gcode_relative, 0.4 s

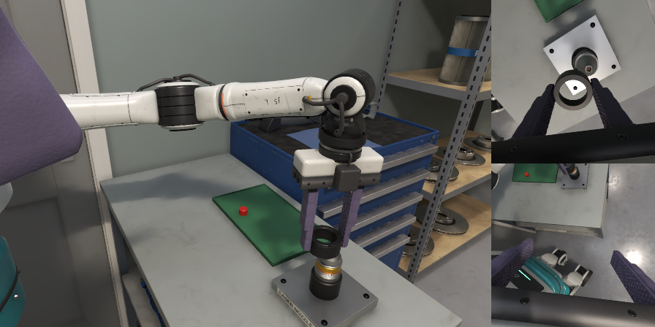R 338 -159 534, 16 39 -90, 42 -86 -30, 128. L 602 166 170, 0 0 -100, 100 9 0, 58. Base. Camera 408 -280 533, 10 90 -43, 99 -9 4

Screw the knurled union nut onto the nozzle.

T2 G91 G1 X25.5 Y22.9 Z-17.6 A0.0 B0.0 C0.0 S47.7
